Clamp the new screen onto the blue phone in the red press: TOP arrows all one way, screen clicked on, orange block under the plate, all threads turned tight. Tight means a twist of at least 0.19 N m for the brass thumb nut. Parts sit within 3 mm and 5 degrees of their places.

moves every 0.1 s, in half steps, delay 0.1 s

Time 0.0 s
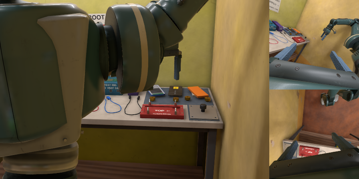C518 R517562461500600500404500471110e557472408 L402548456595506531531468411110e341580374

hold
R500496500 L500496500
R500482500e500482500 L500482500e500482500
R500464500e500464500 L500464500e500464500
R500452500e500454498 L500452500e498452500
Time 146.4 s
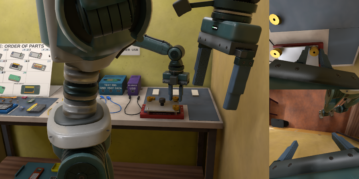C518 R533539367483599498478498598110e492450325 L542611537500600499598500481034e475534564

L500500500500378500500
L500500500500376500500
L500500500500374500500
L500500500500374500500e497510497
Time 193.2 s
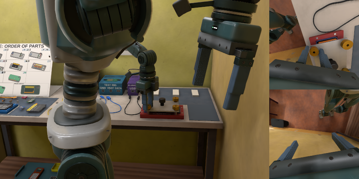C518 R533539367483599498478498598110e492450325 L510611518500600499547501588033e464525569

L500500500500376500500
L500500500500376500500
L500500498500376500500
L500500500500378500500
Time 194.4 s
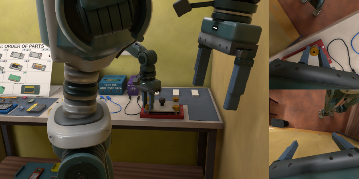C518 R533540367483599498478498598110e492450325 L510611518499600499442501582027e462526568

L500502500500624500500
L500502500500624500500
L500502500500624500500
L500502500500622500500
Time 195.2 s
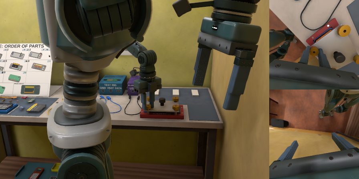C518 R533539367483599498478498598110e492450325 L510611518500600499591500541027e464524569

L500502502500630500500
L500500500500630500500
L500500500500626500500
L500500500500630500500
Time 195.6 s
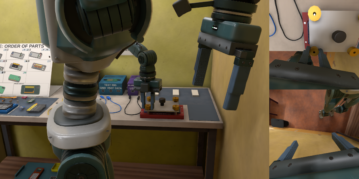C518 R533539367483599498478498598110e492450325 L510611518500600498584499446028e466522570

L500500500500630500500
L500500500500630498500
L500500500500630500500
L500500500500622500500
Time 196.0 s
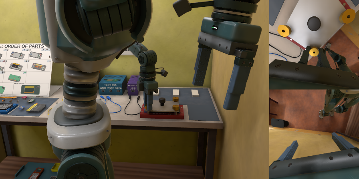C518 R533539367483599498478498598110e492450325 L510611518500600499509499400028e467521570

L502500500500578500500
L500500500500532500504
hold
hold
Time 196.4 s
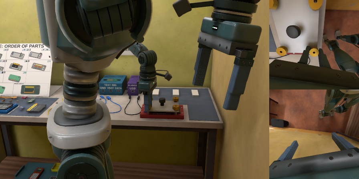C518 R533539367483599498478498598110e492450325 L510611517500600498466499406028e468521570

hold
hold
L498500500500504500510
L498500500500504500508
hold
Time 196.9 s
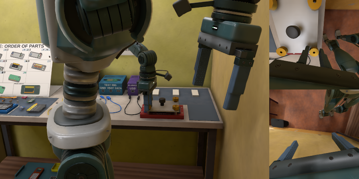C518 R533539367483599498478498598110e492450325 L510611518500600498465498406036e467521570

hold
hold
hold
L502488500
L500476500
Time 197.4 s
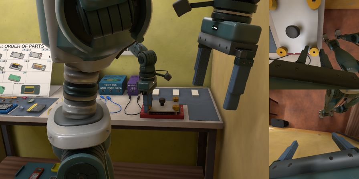C518 R533539367483599498478498598110e492450325 L510610517500600498464498407036e467521570

L500454500
L500438500
L502432500
L500442500
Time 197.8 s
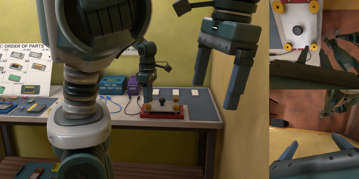C518 R533539367483599498478498598110e492450325 L510599518500600499464499407036e464515571

L500458500
L500474502
L500488500
L500496500
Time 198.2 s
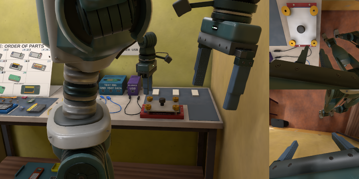C518 R533539367483599498478498598110e492450325 L510592518500600499464499407036e462513572

hold
hold
hold
hold
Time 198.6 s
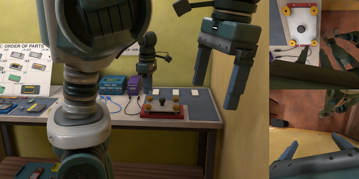C518 R533539367483599498478498598110e492450325 L510592518500600499464499407036e462513572

hold
hold
hold
hold
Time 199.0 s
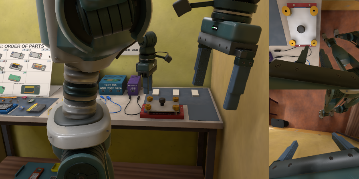C518 R533539367483599498478498598110e492450325 L510592518500600499464499407036e462513572

done
